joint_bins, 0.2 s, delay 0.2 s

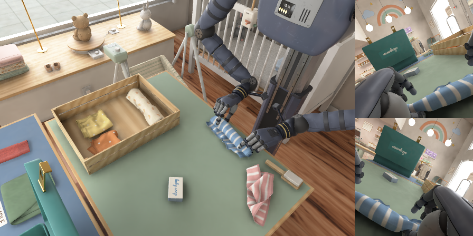R joints 6 30 -102 93 -74 -88 131, 246 -78 834, 60 17 -78, 80 -11 59, 19, tips 15 23 124, 15 70 126, 6 43 74, -10 40 66, -21 39 60. L joints -21 32 -57 95 -105 -42 133, 270 67 833, 52 -34 -78, -80 13 -59, 19, tips 15 -23 125, 15 -71 125, 7 -43 74, -10 -40 65, -21 -39 60. Torso joints 878. Base. Camera 872 329 1604, -46 -51 -72, -76 65 3

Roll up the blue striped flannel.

127 131 127 134 126 126 125 53 128 128 128 128 128 128 128 128 128 128 128 128 128 128 128 124 131 129 134 129 127 125 51 128 128 128 128 128 128 128 128 128 128 128 128 128 128 128 128 128 128 128
